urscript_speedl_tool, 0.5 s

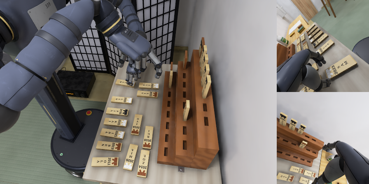R -17 380 421, 0 100 0, 93 0 -36, 96, tips 15 -12 123, 24 105 124, 6 106 125, -10 40 67, -21 39 59. L -71 737 729, -4 100 -1, 28 2 96, 44, tips 15 -17 124, 24 -76 126, 7 -76 125, -10 -40 66, -21 -39 60. Base. Camera 1585, -4 76 65, 100 5 0

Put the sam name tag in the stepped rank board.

speedl(in_tool([0.000, 0.000, 0.000, 0.00, 0.00, 0.00]), a=5) # right
rq_move(0) # right
set_thumb([0.000, 0.000, 0.000]) # right
set_index([0.000, 0.000, 0.000]) # right
set_middle([0.000, 0.000, 0.000]) # right
set_ring([0.000, 0.000, 0.000]) # right
set_little([0.000, 0.000, 0.000]) # right
speedl(in_tool([0.001, 0.000, 0.033, 0.00, 0.03, -0.01]), a=5) # left
rq_move(139) # left
set_thumb([0.000, 0.000, 0.000]) # left
set_index([0.000, 0.000, 0.000]) # left
set_middle([0.000, 0.000, 0.000]) # left
set_ring([0.000, 0.000, 0.000]) # left
set_little([0.000, 0.000, 0.000]) # left
set_base([0.000, 0.000, 0.000])
